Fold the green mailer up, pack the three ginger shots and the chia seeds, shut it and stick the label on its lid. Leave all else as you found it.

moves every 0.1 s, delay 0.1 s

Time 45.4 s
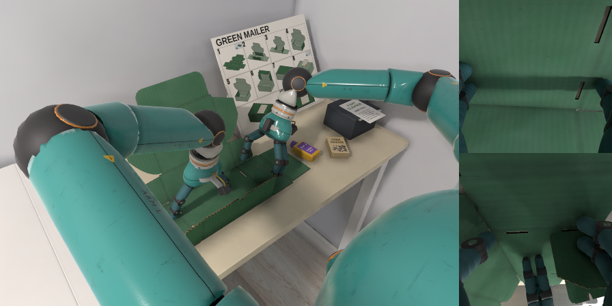C539 R519645417464588470564500423085t500449645i512550646m488552647e613589419 L483647390490598515423501436126t500573645i512428646m488428646e455556324

R484504482508500491500m500497500
R488503482507500492500
R493502480506501492500 Li500507502
R499502483504501494500m500502500
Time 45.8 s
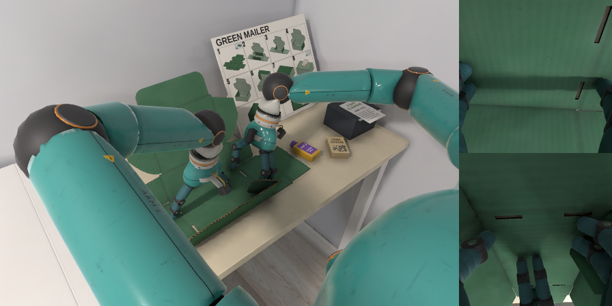C539 R513646409475595480564500423082t500449645i512550646m488546647e601588420 L483647389490598514423501436126t500573645i512427646m488428646e455556324

R504501503498500502500
R510499527492500509500m500504500 Lt500495502
R519497535490500513500 Li500507503
R524496529490500513500
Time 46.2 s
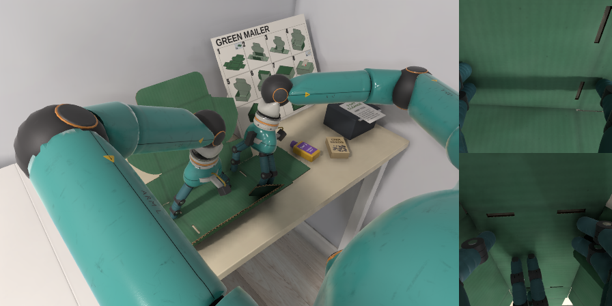C539 R513646408476595480563500423083t500449645i512550646m488547647e603588420 L483647390490598514423501436126t500573645i512427646m488428646e455556325

R527493513493500509500
R527490498497500505500 Lt500494501
R524490495498500502500 Li500507503
R517492501498499500500e514487497
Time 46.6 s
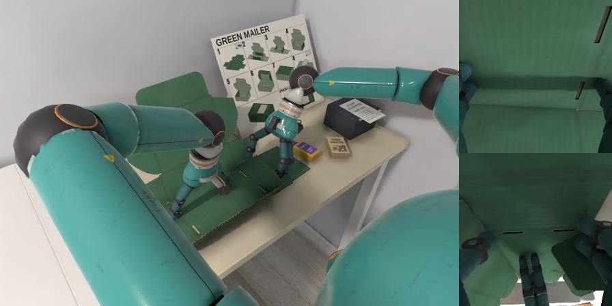C539 R523643417462587469563500423084t500449645i512550646m488549647e620587418 L483647390490598515423501436126t500574646i512428646m488428646e455556324

R508496517498498498500e498494501 Li500508503
R499500532498498498500 Lt500494502
R494503539497498498500
R491503539497498497500 Lt500494503i500509503
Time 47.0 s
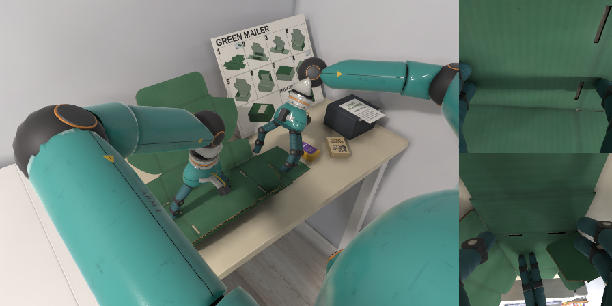C539 R529640423463586466565498424084t500449645i512550646m488550647e620585418 L483647389490598515423501436126t500573645i512427646m488428646e455556324

R485503534496497496500
R477504523494495495500
R472504504496496496500
R473504487499499498500 Li500509503
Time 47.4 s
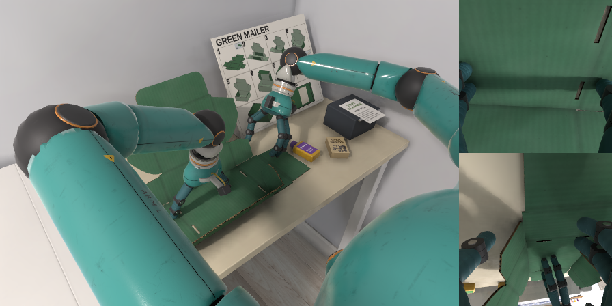C539 R524641435468586459568490427084t500449645i512550646m488550647e602589420 L483647389490598515423501436126t500573645i512428647m488428646e455556324

R488504480
R503503479
R511502481502501501500
R512501481503502502500
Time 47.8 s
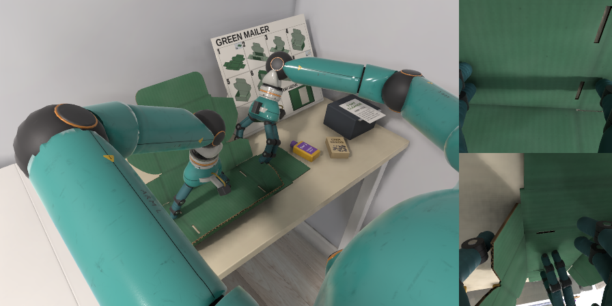C539 R518642429472586457569487429084t500449645i512550646m488550647e600590420 L483647389490598515423501436126t500573646i512428647m488428646e455556324

R511501480503503503500
R508502479503504504500
R503503478504504504500 Lt500494502
R498503477504503503500t500503500
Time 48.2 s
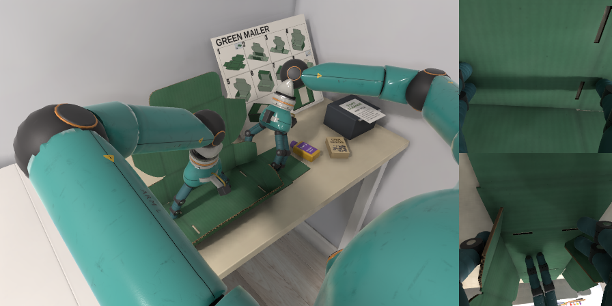C539 R522642420466586463566494425086t500447645i512550646m488550647e613588419 L483647390490598515423501436126t500573646i512428647m488428646e455556324

R491503478504501500500t500503501
R486504480505500497500 Li500510503
R482505484506500494500t500503501
R478506487506500491500
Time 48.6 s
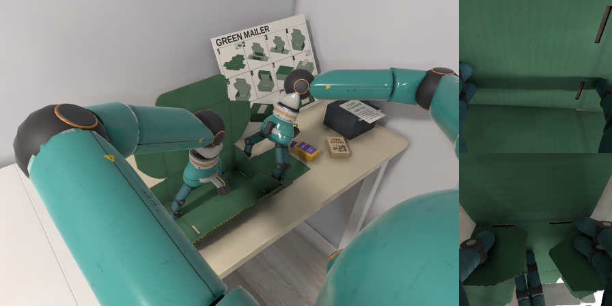C539 R520644411464589471563500423085t500448646i512550646m488549647e614588419 L483647390490598515423501437126t500574645i512428647m488428646e455556324

R476505491506500491500m500501499
R477504495506500492500 Lt500494502
R477503500506499492500
R481502504505499494500t500499499m500502500
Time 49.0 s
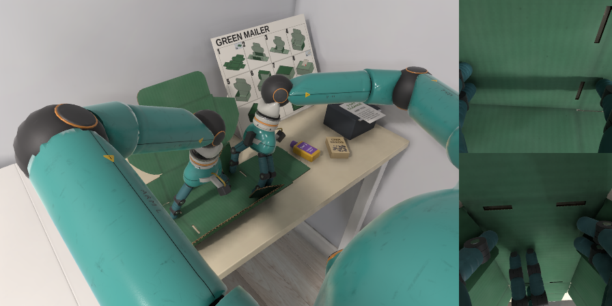C539 R511646406475595480563500422081t500451646i512550646m488549646e600588420 L483647390490598515423501437126t500574645i512428646m488428646e455556324

R502499504499500501500t500498499
R522497504494501508500t500495499
R521498503495500507500t500495499 Li500510503
R508499501t500496500
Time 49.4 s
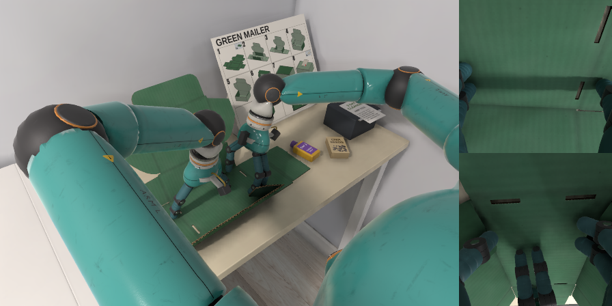C539 R511645407475595479563500422082t500451645i512550646m488550646e600588420 L483647390490598515423501437126t500573645i512428646m488428646e455556324

hold
hold
hold
hold
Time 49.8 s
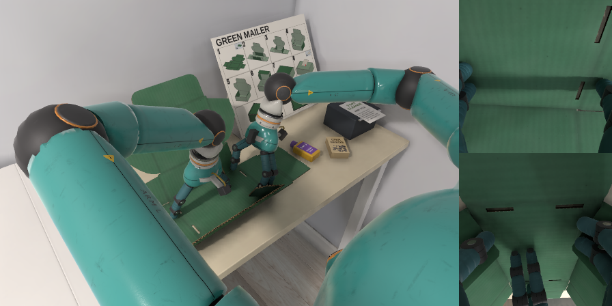C539 R513644408473594478564500423085t500448645i512550646m488550646e603588420 L483647390490598515423501437126t500573645i512428646m488428646e455556324

hold
R499502501
Rt500500501
Rm500501501
hold
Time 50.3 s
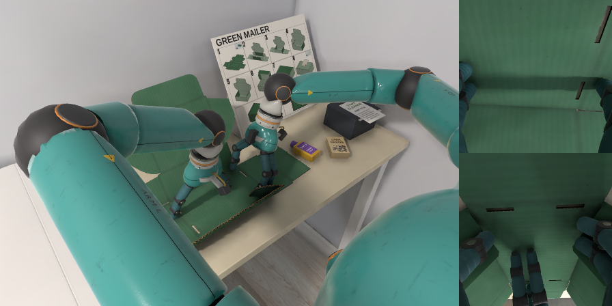C539 R513645408473594478564500423085t500448645i512550646m488550646e603588420 L483647390490598515423501437126t500574645i512428646m488428646e455556324

hold
hold
R506494507504500494500
R513485513508500489500t500501499
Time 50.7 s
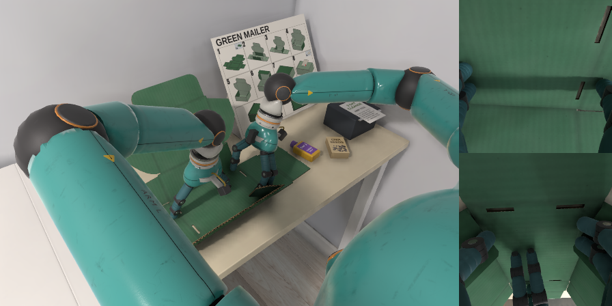C539 R513645408473594478564500423085t500448646i512550646m488551647e603588420 L483647390490598515423501437126t500573645i512428646m488428646e455556324

R516477516507500491500m500500499
R516476515503500495500
R510484510
Li500510504
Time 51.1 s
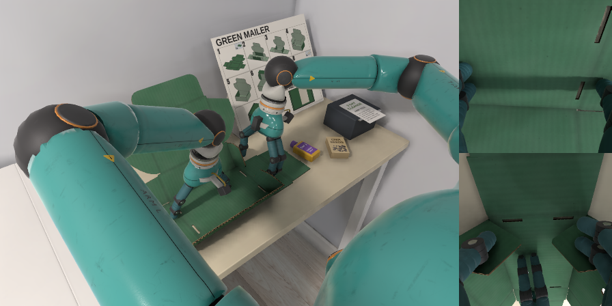C539 R520636414484598486564500423084t500449645i512550646m488550647e604581421 L483647390490598515423501437126t500573645i512428646m488428646e455556324

R500501501500500500500
R499501501
Lt500495502
hold
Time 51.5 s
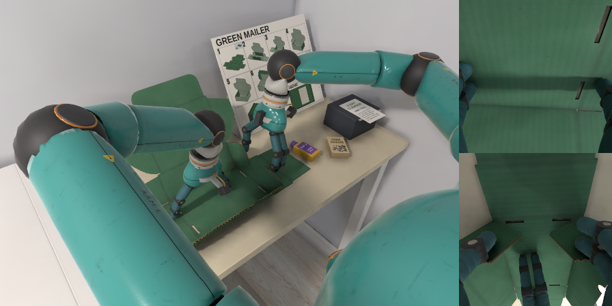C539 R521635415484598487564500423084t500449645i512550646m488550646e604580421 L483647390490598515423502437126t500573645i512428647m488428646e455556324

R500500500 L499508497t500493501i500509501m500505500
R499493500500500499500e500493500 L498490495t500487500i500513500m500513500
R499486500501500499500 L497470492i500512500m500512500
R499482500501500499500 L497460491501503501500t500492499i500510499m500512500
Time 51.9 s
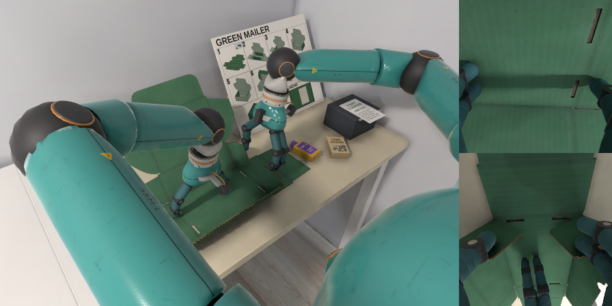C539 R521633415484598487564500423084t500449645i512550646m488550646e604579421 L483646388490599513423500437116t500567646i512434647m488434647e454555324

R499483499501500499500 L496467488501506500500t500495499i500510499m500511500
R498483499501500498500 L496480488502511500500t500495500i500509500m500505500
R498485499 L496490487503515500500t500494500i500505500m500505500
R499491500 L496496487504517499500t500498500i500501500m500501500
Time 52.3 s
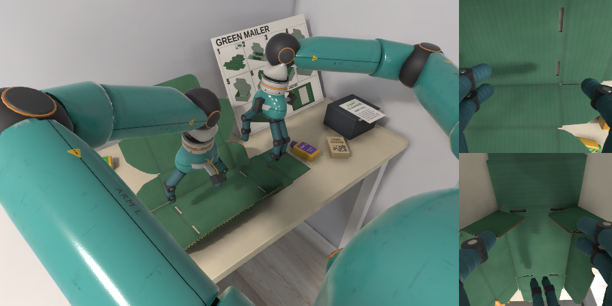C539 R520626414486598488564500423084t500449645i512550646m488550646e602575421 L482632384490598517417501445093t500557645i512447646m488447647e451547316

R499497500501501500500 L496497487504517499500t500489501i500512500m500513500
R494499495500508498500 L496497487504517499500t500499500i500501500m500501500e486497478
R487498489500515496500 L496497487504518499500t500496500i500504500m500504500
R483498487500518496500 L496497486504518499500t500501499i500496500m500496500
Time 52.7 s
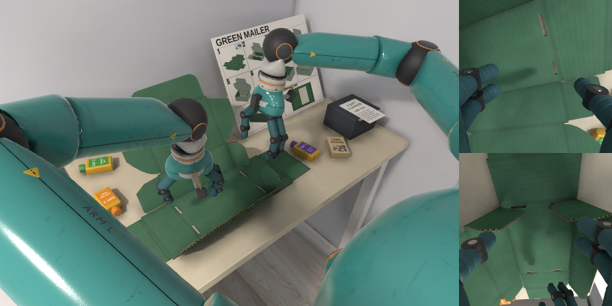C539 R518623413487599490557499418084t500449645i512550646m488550646e600574421 L480630378497597526404505471080t500551646i512454647m488454647e444545306

R482498486499518496500 L496497486505517499500i500497500m500497500
R482501486499518496500 L496497487504517499500
R480504485500519497500 L496497487504517500500
R479507485500519497500 L496497488504517500500
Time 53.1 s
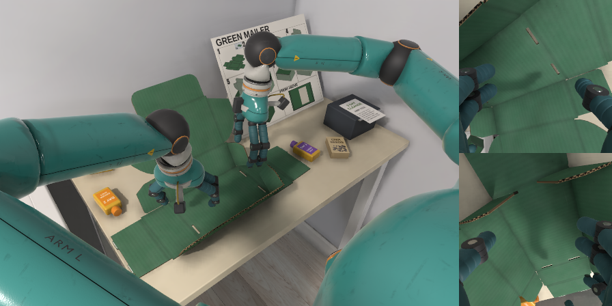C539 R510622407491599492532496405084t500449645i512550646m488550646e590573420 L479628372506595532400507498083t500551645i512451647m488451647e438547296

R479513485500517497500 L496497488504518499500
R483523489500513498500 L497498488504518499500
R490535493500508499500e489513497 L497500488504517499500e493503479
R496545497 L499501489504517499500
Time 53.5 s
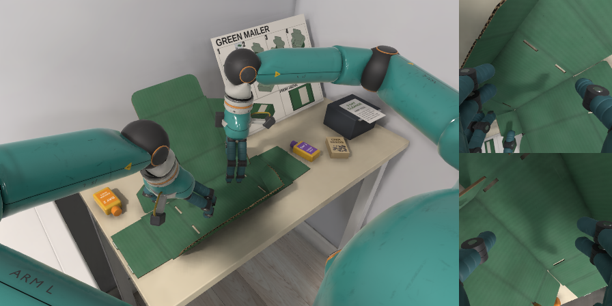C539 R502630401493600494510495401084t500449645i512550646m488550646e580576418 L478627366515592535403507525083t500551645i512450647m488450647e434549286

R499548499500501500500 L499502489504518499500
R500536499 L499504489504518499500
R499519500 L500504490505517499500
R500511500 L500504489505517499500
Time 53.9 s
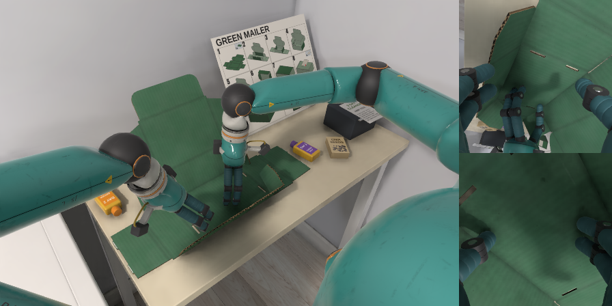C539 R502647400494600495508495400084t500449645i512550646m488550646e578584417 L478628362526590535413505550083t500551645i512450647m488450647e432551278

R501512500 L500504490504518499500
Rt500499501 L499505491504518499500
R501511500 L497508492504517500500
L494518494503512500500
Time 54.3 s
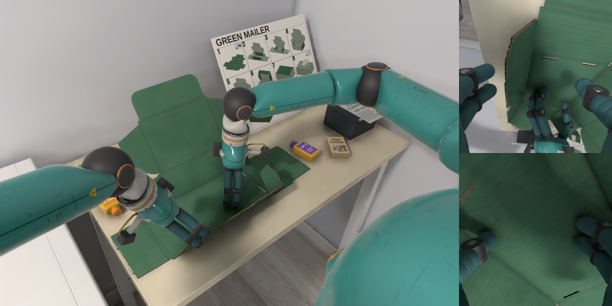C539 R502647401493600497507498400084t500450645i512550646m488550646e578585417 L478630357535587533429502571083t500551645i512450647m488450647e430556273

L491526497502507499500
L493519499e499507500
Rt500498502i500500501 L497507500500501500500
hold
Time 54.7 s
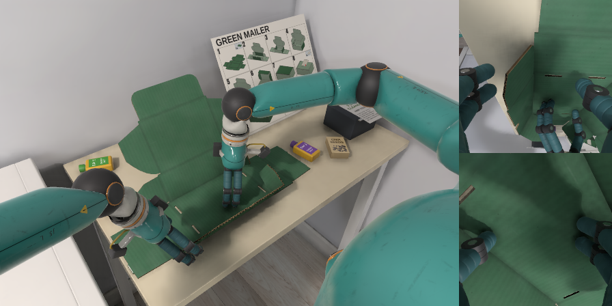C539 R502647400493600498507498400084t500450645i512550646m488550646e578585417 L476638355539586532436500577083t500551645i512450647m488450647e429560271

hold
hold
hold
L498507502
L496514503
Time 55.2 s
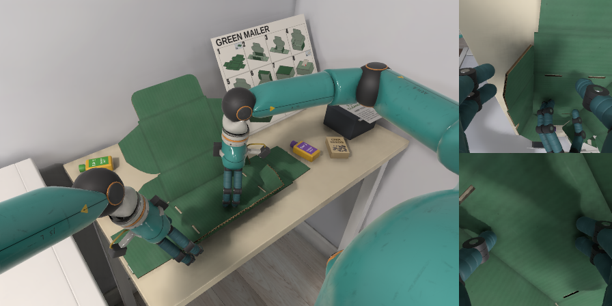C539 R502647400493600498507499400083t500450646i512550647m488550646e578585417 L476637355539586532437500577083t500551645i512450647m488450647e429560271

Rt500497500 L495517504
L495516505
L492509511
L488502518
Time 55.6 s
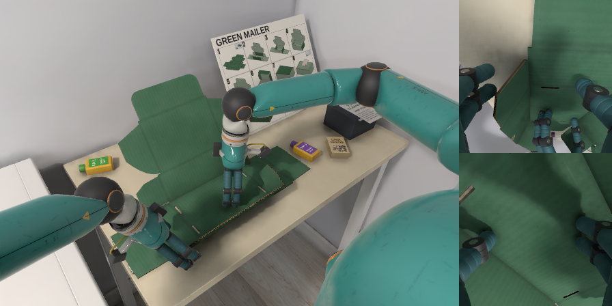C539 R502647400493600498507498400084t500449646i512550647m488550646e578585417 L474644356539586532437500577083t500551645i512450647m488450647e429563274

L487499521
Ri500501500 L488499522
L492500524
L497500525
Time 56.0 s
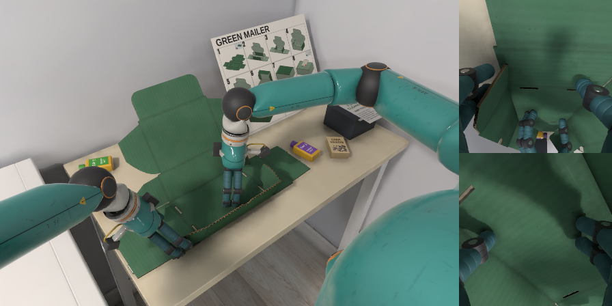C539 R502647400493600498507498400084t500449646i512550647m488550646e578585417 L470644363539586532437500577084t500551645i512450647m488449647e429565279

Rt500497500 L504501525499499502500m500503500
L510502522497499504500m500504500
L516503519495500506500e512491532
Rt500497501 L519504516493500509500e516486536
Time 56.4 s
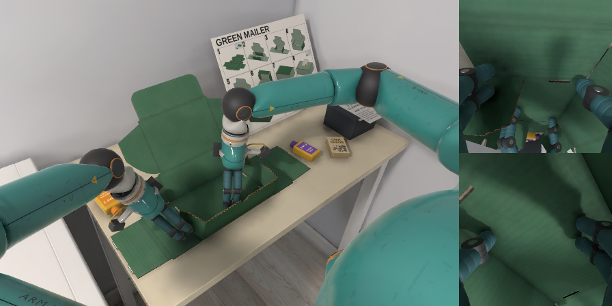C539 R502647400493600498507498400084t500449645i512549647m488550646e578585417 L469644372537587531436500577084t500551645i512450647m488448646e431566289

Ri500502500 L522504512493499510500m500503501
L522504508493499509500
L523503502494500508500
L518502497495500506500m500499500
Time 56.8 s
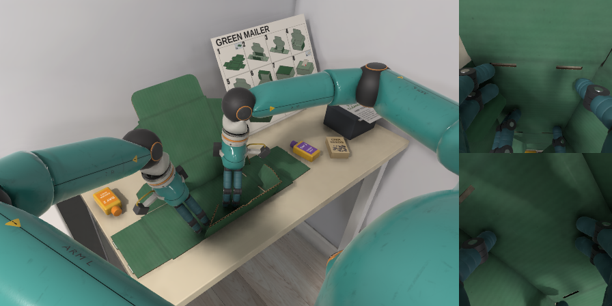C539 R502647400493600498507498400084t500449645i512550647m488550646e578585417 L479645379525595520436500577082t500551645i512450647m488453647e438561303

L496500497501500499500m500497500
L472499498507500491500
L460498491510500487500m500497500
Rt500496500 L464497484510500488500
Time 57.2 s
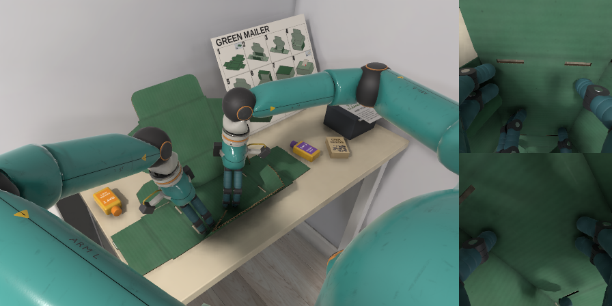C539 R502647400493600498507498400084t500450646i512550646m488550646e578585417 L478645377526594522437500577082t500551645i512451647m488452647e437561301

L480493478507500491500
L494490475503500495500
Rt500496501 L498490478501500497500
L495492486499500498500
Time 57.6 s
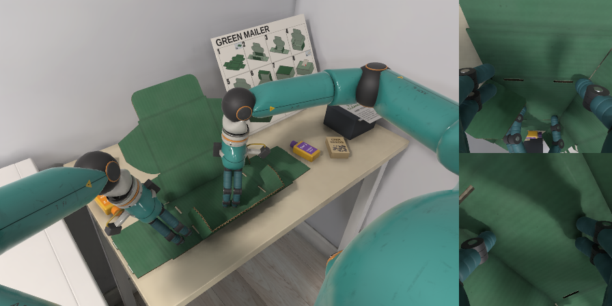C539 R502647400493600498507498400084t500449645i512550646m488550646e578585417 L469641368538587532437500577083t500551645i512451647m488450647e430565282

L482497499498501498500
L469501511497502498500
L463504517497502498500e502507515
L463504520497502498500e503510519
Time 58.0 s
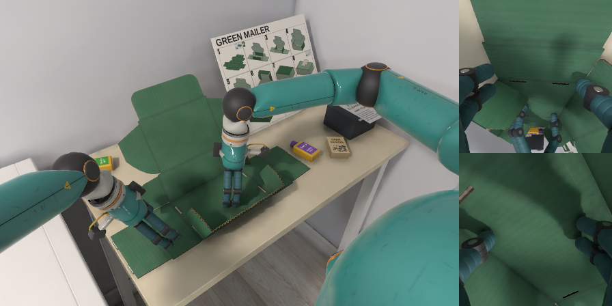C539 R502647400493600498507499400084t500449646i512550646m488550646e578585417 L462639365541586530438503578083t500551645i512450647m488450647e429565279

L470505525495504497500e507513531
L482506529493505495500
L502503530495503497500
L519505524
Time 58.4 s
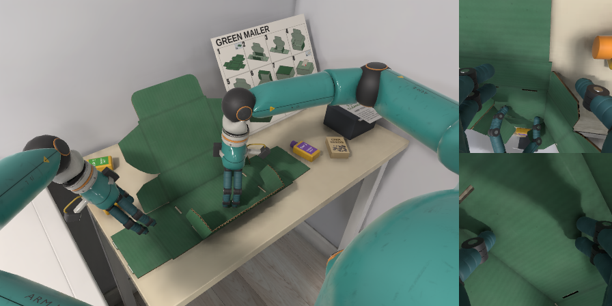C539 R502647400493600498507499400084t500449646i512550646m488550646e578585417 L449640375547586521443512581083t500551645i512450647m488450647e432571292

L522503508
L519502492
L516501484502499501500
L516501482503498502500
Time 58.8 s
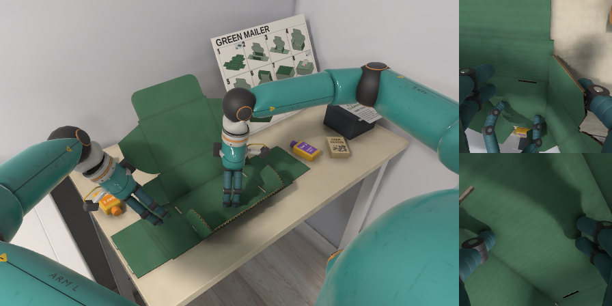C539 R502647400493600498507499400084t500449646i512550646m488550646e578585417 L458642379548586519443513581083t500551645i512450647m488450647e433571296

L517501484503497502500
L519501486504497503500
Rt500496500i500501501 L521502490504497503500t500498501
L523502495504497503500
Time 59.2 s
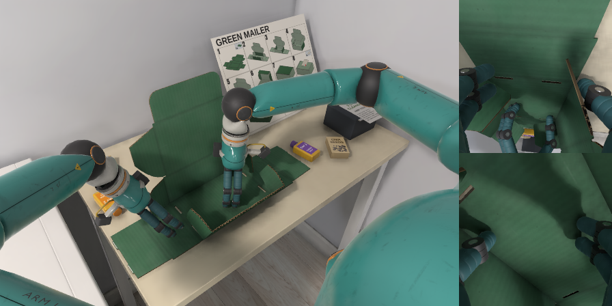C539 R502647400493600498507499400084t500449646i512550646m488550646e578585417 L466642372543586526439507579085t500553645i512450647m488450647e431567288

L523503502502498504500
Rt500496500 L522504507499499505500
L520505514496500507500t500497501e513489531
Ri500502500 L517506519493500509500t500497500e518488539
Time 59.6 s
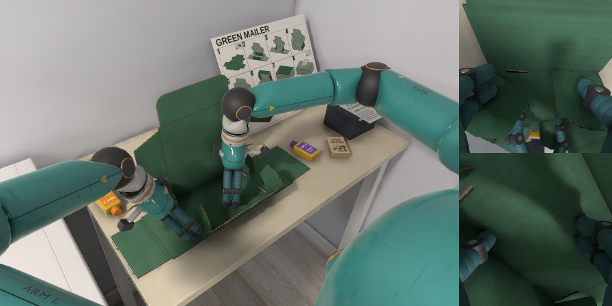C539 R502647400493600498507498400084t500449645i512550647m488550646e578585417 L474642371537588530437500577085t500553646i512450647m488450647e432563290

L514505523493500509500
L511506523493500509500
L505505525494500508500
L500504522495500506500m500499499
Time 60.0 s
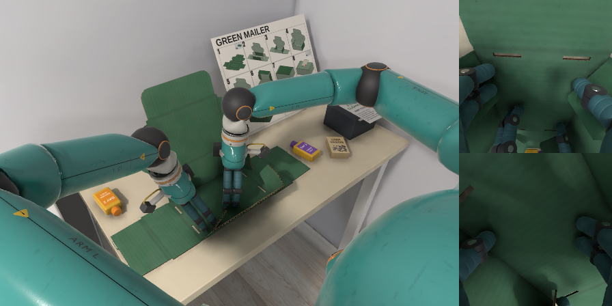C539 R502647400493600497507498400084t500449645i512550647m488550646e578585417 L481645380525595520436500577081t500549646i512450647m488451647e439560306

L496499500501500499500t500502500
L492494478505500494500
L486489474501500499500t500503500
L484486484495500506500
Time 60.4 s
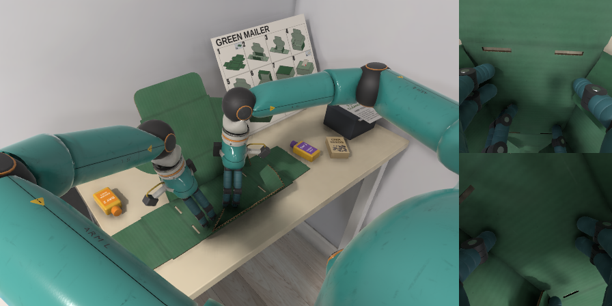C539 R502647400493600498507498400084t500449645i512550647m488550646e578585417 L480644380524595520436500577081t500549646i512450647m488451646e439560305

Ri500502500 L483489490497500503500
L481493490504500494500
Rt500496501 L481497488508501488500
L483499488510501486500m500500501
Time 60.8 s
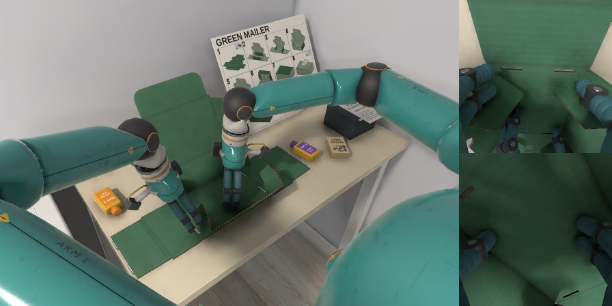C539 R502647400492600497507498400084t500449645i512550647m488550646e578585417 L474639374521596518436500577084t500551646i512450647m488450646e436557297

L487500490511500486500
L489501492510500487500
L492501496506500492500
hold
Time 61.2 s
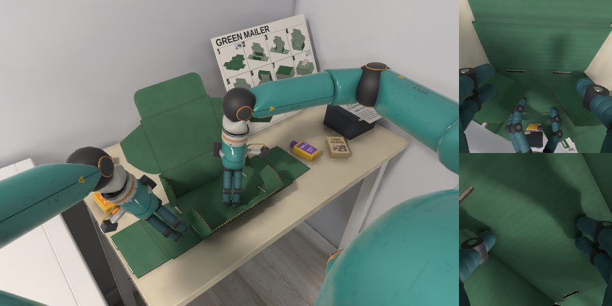C539 R502647400493600498507498400084t500449645i512550647m488550646e578585417 L468638369539586533437499577084t500551646i512450647m488450647e429564280

L499501502500500499500
Ri500501500 L500501502
hold
L499501500501500499500
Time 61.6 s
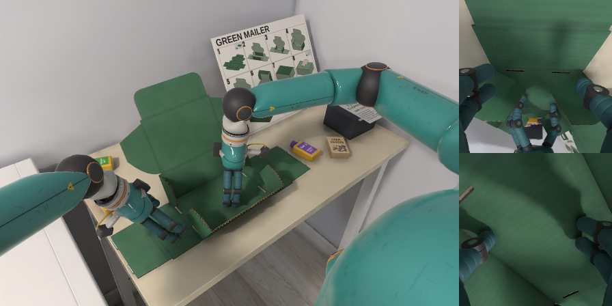C539 R502647400493600498507498400084t500449646i512550647m488550646e578585417 L467638368543583536437500577084t500551646i512450647m488450647e429565278

L495501497504500494500
L491501494507500489500
L492502496506500492500
hold
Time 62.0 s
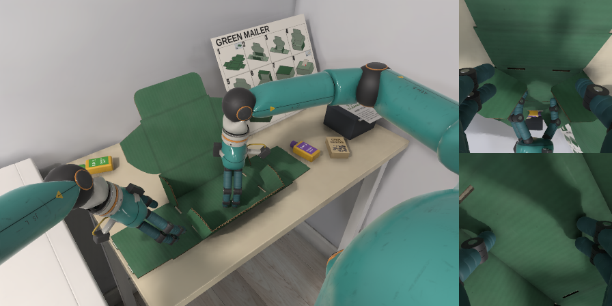C539 R502647400493600498507499400084t500449646i512550646m488550646e578585417 L465638366550577541437500577084t500551646i512450647m488450647e428569273

L500500502
hold
Li500499500
Lt500508500i500491500m500492500
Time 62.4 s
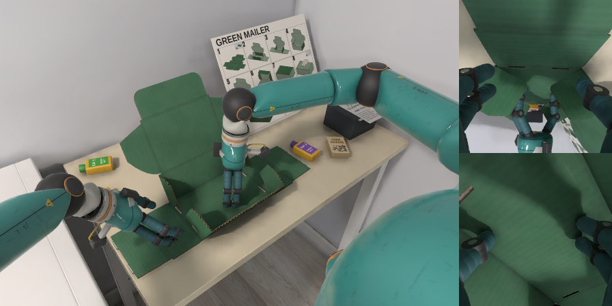C539 R502647400493600498507499400084t500449646i512550646m488550646e578585417 L465638366551574543437500577084t500551646i512450647m488450647e428570272

Lt500526495i500474496m500474496
Lt500541487i500460489m500458488
Lt500540481i500461484m500459483
Li500472485m500472485
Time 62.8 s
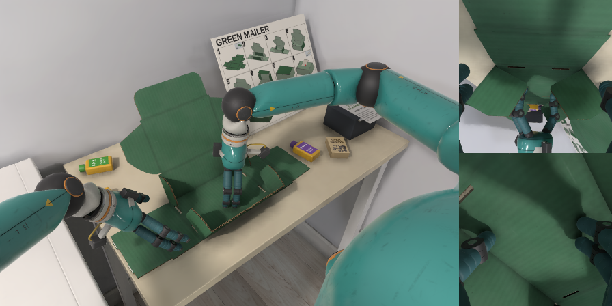C539 R502647400493600498507499400084t500449646i512550646m488550646e578585417 L465638366551574543437500577126t500583639i512419641m488418641e428570272

Lt500513490i500485490
Lt500509493m500495496
Rt500497500 Lt500506494
hold
